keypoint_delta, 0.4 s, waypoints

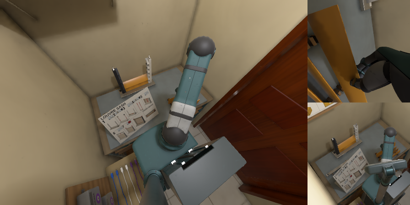R 263 781 551, 59 79 13, -42 18 89, 2, tips 15 38 124, 24 55 125, 6 55 126. Base. Camera 1695, 0 86 51, 100 0 0

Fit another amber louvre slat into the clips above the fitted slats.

R488454548416543478431535473t500504499i500498500m500499499 B500500500
